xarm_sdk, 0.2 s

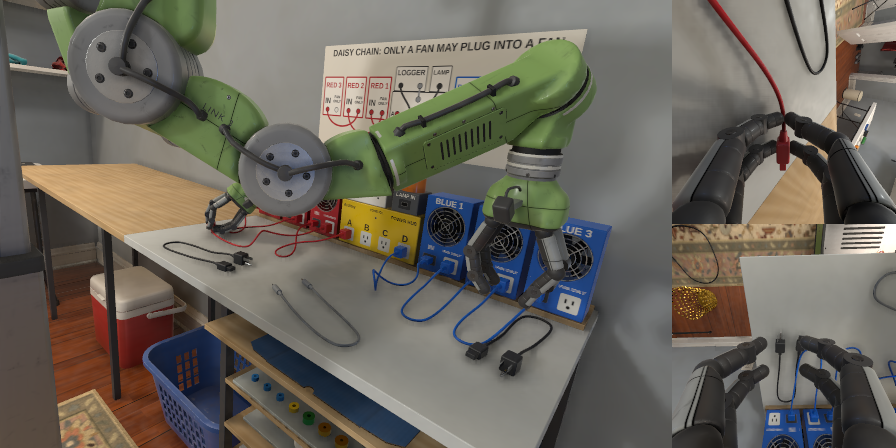R 370 -455 153, 9 0 -100, 0 100 0, 36, tips 18 -26 146, 18 26 147, -18 26 147, -18 -26 146. L 432 353 31, -58 38 -72, -63 34 70, 0, tips 18 7 148, 18 -8 147, -18 -13 146, -18 12 146. Base. Camera -153 -579 344, 74 62 -26, 65 -75 9
right.set_servo_cartesian([369.8, -455.0, 153.1, -179.8, 5.0, -179.8])
right.set_gripper_position(241)
right.move_thumb(18.4, -25.8, 146.4)
right.move_index(18.4, 26.1, 146.6)
right.move_middle(-18.4, 26.0, 146.6)
right.move_ring(-18.4, -26.1, 146.4)
left.set_servo_cartesian([432.1, 353.0, 30.7, 135.8, 2.7, -120.5])
left.set_gripper_position(0)
left.move_thumb(18.5, 7.3, 147.8)
left.move_index(18.4, -8.2, 147.1)
left.move_middle(-18.4, -13.0, 146.2)
left.move_ring(-18.4, 12.1, 145.8)
base.move(0.0, 0.0, 0.0)

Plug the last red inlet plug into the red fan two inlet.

right.set_servo_cartesian([370.0, -455.0, 153.0, -179.8, 5.0, -179.8])
right.set_gripper_position(242)
right.move_thumb(18.4, -26.4, 146.8)
right.move_index(18.4, 26.3, 146.6)
right.move_middle(-18.4, 26.3, 146.6)
right.move_ring(-18.4, -26.3, 146.3)
left.set_servo_cartesian([432.3, 352.8, 30.7, 135.9, 2.7, -120.5])
left.move_thumb(18.5, -16.7, 132.8)
left.move_index(18.4, 24.8, 125.1)
left.move_middle(-18.4, 19.0, 127.2)
left.move_ring(-18.4, -18.9, 126.8)
base.move(-0.1, 0.0, 0.0)
